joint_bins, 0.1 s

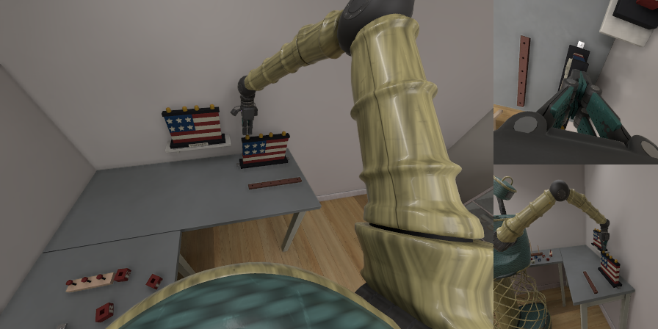R joints 128 14 25 80 -34 -58 -63, 877 -174 242, -1 0 -100, 100 -2 -1, 0. Torso joints 674. Base. Head -12 44. Camera 130 -17 727, 71 -15 -69, -20 -98 0

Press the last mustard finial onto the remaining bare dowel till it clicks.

128 128 128 128 128 128 128 1 128 128 128 128 128 128
